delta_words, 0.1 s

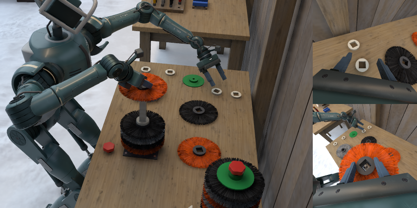R -21 853 1219, 48 67 57, 76 1 -65, 52. L 333 1112 1618, 50 67 -55, -73 -2 -69, 74. Base. Camera 1932, 2 62 79, 100 -3 0

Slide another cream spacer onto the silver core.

R down 3 away 1 close 10 L left 1 down 3 tipaway 0 B500500500
